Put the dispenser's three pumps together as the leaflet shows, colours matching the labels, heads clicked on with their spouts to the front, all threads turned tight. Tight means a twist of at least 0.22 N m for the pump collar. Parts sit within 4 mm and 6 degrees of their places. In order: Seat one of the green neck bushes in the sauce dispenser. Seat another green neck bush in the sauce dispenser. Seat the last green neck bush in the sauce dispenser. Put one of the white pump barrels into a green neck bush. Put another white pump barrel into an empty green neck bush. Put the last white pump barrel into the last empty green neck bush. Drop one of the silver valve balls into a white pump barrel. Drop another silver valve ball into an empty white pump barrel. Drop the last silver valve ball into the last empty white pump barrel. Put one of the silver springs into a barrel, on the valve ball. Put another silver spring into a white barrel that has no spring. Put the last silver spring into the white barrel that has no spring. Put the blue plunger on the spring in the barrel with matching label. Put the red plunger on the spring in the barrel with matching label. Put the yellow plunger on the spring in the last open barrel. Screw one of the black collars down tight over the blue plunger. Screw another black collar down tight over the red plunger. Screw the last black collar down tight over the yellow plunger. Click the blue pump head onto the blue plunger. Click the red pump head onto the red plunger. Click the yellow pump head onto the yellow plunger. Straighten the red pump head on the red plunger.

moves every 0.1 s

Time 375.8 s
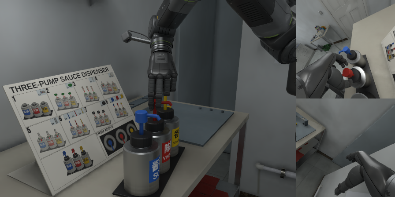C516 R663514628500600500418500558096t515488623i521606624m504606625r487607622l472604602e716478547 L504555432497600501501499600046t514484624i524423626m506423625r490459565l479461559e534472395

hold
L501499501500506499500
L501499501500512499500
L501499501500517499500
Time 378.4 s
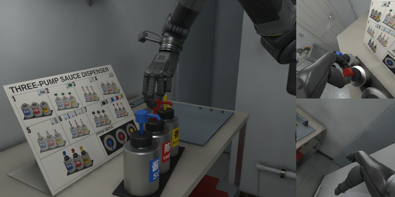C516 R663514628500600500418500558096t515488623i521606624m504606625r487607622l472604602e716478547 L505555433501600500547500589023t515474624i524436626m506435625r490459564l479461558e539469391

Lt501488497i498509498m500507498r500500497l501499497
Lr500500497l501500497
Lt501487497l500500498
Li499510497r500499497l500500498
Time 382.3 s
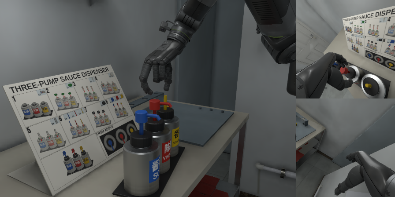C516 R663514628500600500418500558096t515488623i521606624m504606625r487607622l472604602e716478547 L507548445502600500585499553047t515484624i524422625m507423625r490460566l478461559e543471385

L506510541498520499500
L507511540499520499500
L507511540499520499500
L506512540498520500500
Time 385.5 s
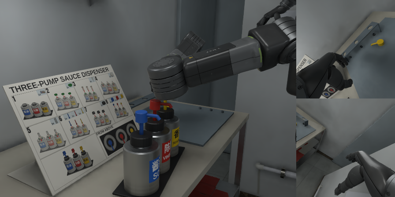C516 R663514628500600500418500558096t515488623i521606624m504606625r487607622l472604602e716478547 L515569511491599488582500443047t515484624i524422625m507423625r490460566l478461559e513538430

Le496486499
Le494478497
Le495478498
Le496480499
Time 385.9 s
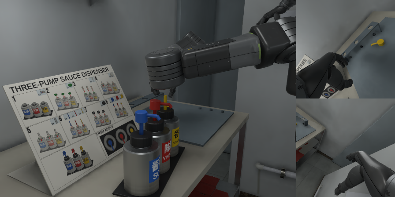C516 R662514628500600500418500558096t515488623i521606624m504606625r487607622l472604602e715478547 L515569511491599488582500443047t515484624i524422625m507423625r490460566l478461559e511531430

Le497482500
R501499499 Le497482499
Le498484500
Le498486499
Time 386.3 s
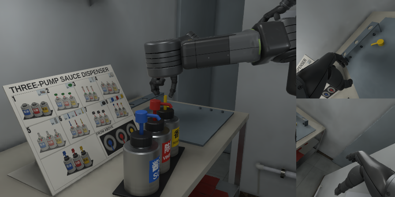C516 R662514628500600500418500558096t515488623i521606624m504606625r487607622l472604602e715478547 L515569511491599488582500443047t515484624i524422625m507423625r490460566l478461559e510524429

Le498485499
Le499485502
hold
Le499488500
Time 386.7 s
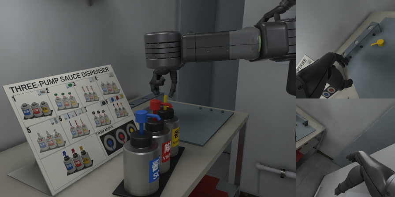C516 R662514628500600500418500558096t515488623i521606624m504606625r487607622l472604602e715478547 L515569511491599488582500443047t515484624i524422625m507423625r490460566l478461559e509519430

Le499486500
Le499486500
Le499487501
hold
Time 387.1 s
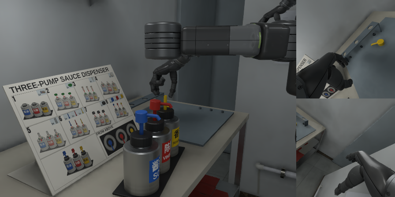C516 R662514628500600500418500558096t515488623i521606624m504606625r487607622l472604602e715478547 L515569511491599488582500443047t515484624i524422625m507423625r490460566l478461559e509513430

Re500500500 Le500488502
Re500500500 Le500486502
hold
hold
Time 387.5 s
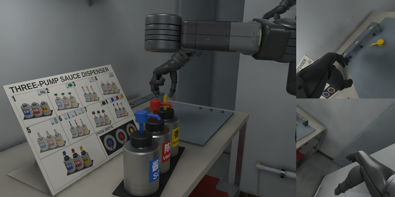C516 R662514628500600500418500558096t515488623i521606624m504606625r487607622l472604602e715478547 L515569511491599488582500443047t515484624i524422625m507423625r490460566l478461559e509509430

hold
hold
L501492501500501500500
L502487504500503500500
L504489513500507501500
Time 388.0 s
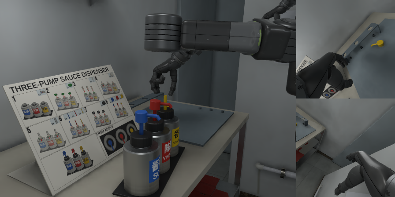C516 R662514628500600500418500558096t515488623i521606624m504606625r487607622l472604602e715477547 L515567512491599488581500442047t515484624i524422625m507423625r490460566l478461559e509509431

L506497524499512501500e500492518
L508508537498519501500
L510516546499524501500
L511522550499526501500
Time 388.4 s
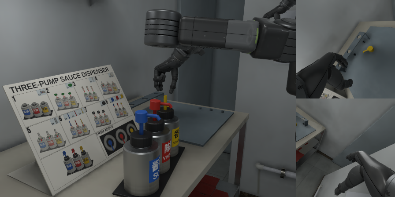C516 R662514628500600500418500558096t515488623i521606624m504606625r487607622l472604602e715477547 L517568523488599488569500427047t515484624i524422625m507423625r490460566l478461559e509506441

L511524551499527502500
L512526551500528502500e506503540
L512527550500527502500e509504541
L510528545500524502500
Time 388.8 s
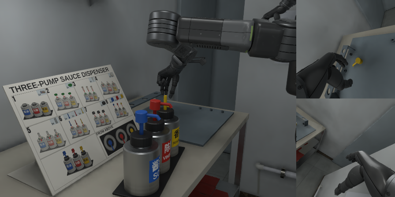C516 R662514628500600500418500558096t515488623i521606624m504606625r487607622l472604602e716477547 L522580547481598492533499406047t515484624i524422625m507423625r490460566l478461559e512507457

L508529539500521502500
L506526525501514501500
L503521512501507500500
L501512503
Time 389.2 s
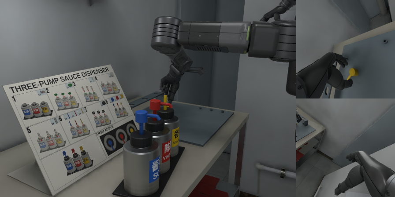C516 R662514628500600500418500558096t515488623i521606624m504606625r487607622l472604602e716477547 L524591559478598496513499401047t515484624i524422625m507423625r490460566l478461559e515512467

L500504500501501500500
hold
hold
hold
hold
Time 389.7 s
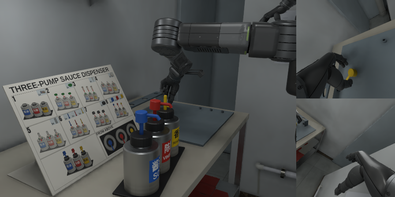C516 R662514628500600500418500558096t515488623i521606624m504606625r487607622l472604602e716477547 L524592559478598497512500401047t515484624i524422625m507423625r490460566l478461559e515513467

hold
L500498498
hold
L500498498
hold
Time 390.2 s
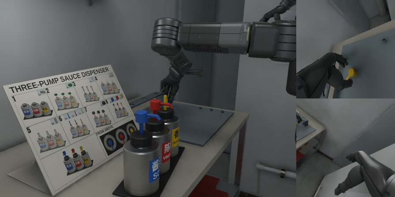C516 R662514628500600500418500558096t515488623i521606624m504606625r487607622l472604602e716477547 L524592559478598497512500401047t515484624i524422625m507423625r490460566l478461559e515513467

L500499499
hold
L500502499
L500507499
L500511500500499500500
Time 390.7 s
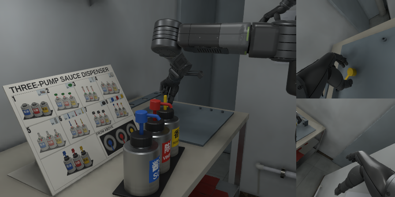C516 R662514628500600500418500558096t515488623i521606624m504606625r487607622l472604602e716477547 L524594559478598497512500401047t515484624i524422625m507423625r490460566l478461559e515513467

L500511500
L500511499
L500510499
L500507499
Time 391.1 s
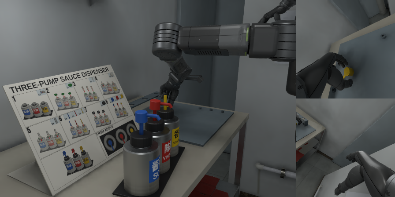C516 R662514628500600500418500558096t515488623i521606624m504606625r487607622l472604602e716477547 L524598559478598497513499401047t515484624i524422625m507423625r490460566l478461559e516516468

hold
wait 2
Lt500497500i500502500m499503500
Lt500495500i500505500m499505500
Lt500495500m500505500
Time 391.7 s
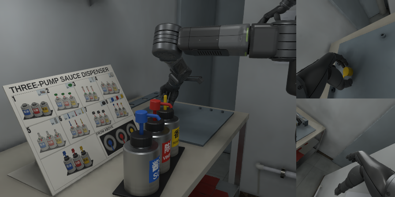C516 R662514628500600500418500558096t515488623i521606624m504606625r487607622l472604602e716477547 L524599559478598497513500401042t515482624i524424625m506425625r490460566l478461559e516517468

Lt500495500i500504500m500505500
Lt500496500i500504500m500505500
Lt500496500i500504500m500505500
Lt500496500i500504500m500505500
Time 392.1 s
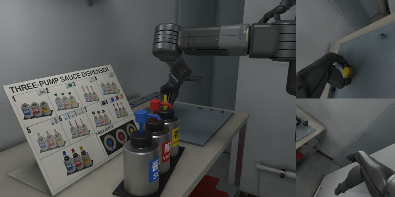C516 R662514628500600500418500558096t515488623i521606624m504606625r487607622l472604602e716477547 L524599559478598497513500401031t515477624i524430625m506431625r490460566l478461559e516517468

Lt500496500i500504500m500505500
Lt500495500i500504500m500505500
Lt500498500i500504500m500503500
Li500499500m500501499
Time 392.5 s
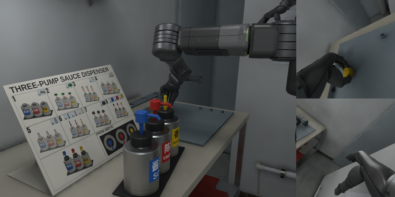C516 R662514628500600500418500558096t515488623i521606624m504606625r487607622l472604602e716477547 L524599559478598497513500401025t515475625i524434625m506435626r490460566l478461559e516517468

Lt501492498i499502499m500504498r500500499
Lt501485496i499505499m500506497r500500497l501500498
Lt502481495i499508498m500509497
Lt501483495r500500497l501499497
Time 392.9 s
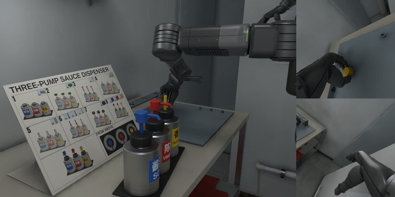C516 R662514628500600500418500558096t515488623i521606624m504606625r487607622l472604602e716477547 L524599559478598497513500401023t515472624i524433625m506435625r490460564l479461558e516517468

Li499508498m499510497r500500497
Lr500500497l500500498
Lr500500497l500500498
hold
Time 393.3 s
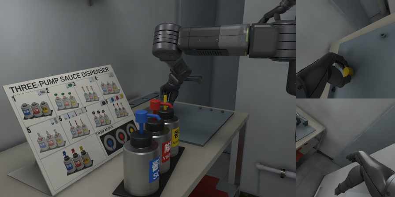C516 R662514628500600500418500558096t515488623i521606624m504606625r487607622l472604602e716477547 L524599559478598497513500401022t515472624i524434625m506436626r490460560l479460555e516517468

Lr500499497l500499498
L501492498e500492500
L503479497
L504465494r499499498l500499498
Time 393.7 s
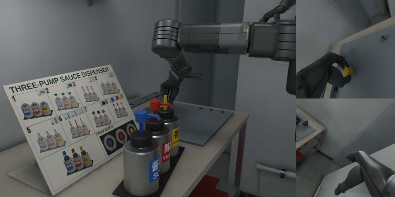C516 R662514628500600500418500558096t515488623i521606624m504606625r487607622l472604602e716477547 L524594558478598497512500401022t515472624i524434625m506436626r490459558l479459553e515514468

L504457490
L502454483500499500500
L499454473500496500500r500498499
L496457464500494500500e492484464
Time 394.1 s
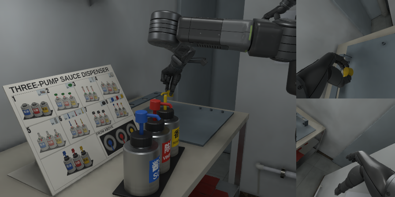C516 R662514628500600500418500558096t515488623i521606624m504606625r487607622l472604602e716477547 L525576550478598497516500401022t515472624i524434625m506436626r490458556l478458551e512507458

L494460458500494500500e493486459
L493461456499494500500
L493463455499494500500
L493462455499493500500
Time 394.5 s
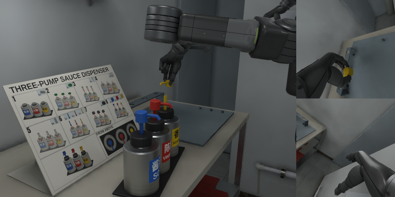C516 R662514628500600500418500558096t515488623i521606624m504606625r487607622l472604602e716478547 L522562535478598495523500403022t515472624i524434625m506436626r490457556l478458551e510503440

L493463453499493500500
L493465452500493500500
L492469450500493500500
L492474448499493500500
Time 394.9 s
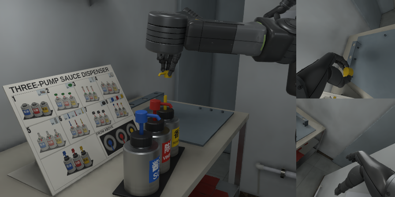C516 R662514628500600500418500558096t515488623i521606624m504606625r487607622l472604602e715478547 L519548513479598493533501406022t515472624i524434625m506436626r490457556l478458551e511507421

L493478446499493500500
L493483444499493499500
L493488443499494499500
L493490443499494500500e521535458
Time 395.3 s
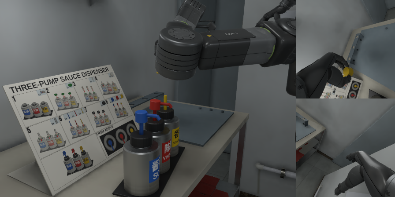C516 R662514628500600500418500558096t515488623i521606624m504606625r487607622l472604602e715478547 L516542491480598491541500409022t515472624i524434625m506436626r490457556l478458551e516518403

L493491442499493500500t500484495m500509496e524537463
L493492442499493500500
L493492443499493500500
L494493449499494500500
